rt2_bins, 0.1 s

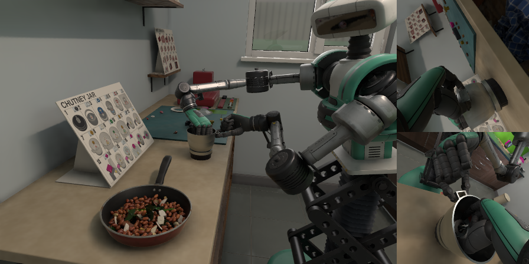R 547 -71 857, 5 7 -100, -88 48 -1, 26, tips 15 18 125, 15 76 125, 6 44 74, -10 40 66, -21 39 60. L 482 -99 891, 87 40 -31, -42 91 1, 12, tips 14 -28 124, 15 -64 125, 7 -45 63, -10 -43 56, -22 -41 51. Base. Camera 394 934 1244, 15 -94 -32, -98 -17 3

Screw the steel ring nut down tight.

0 128 128 128 128 128 128 192 128 131 128 128 125 128 128 128 128 128 128 128 128 128 128 128 128 128 128 128 128 255 128 128 128 128 128 128 128 128 128 128 128 128 128 128 128 128 128 128
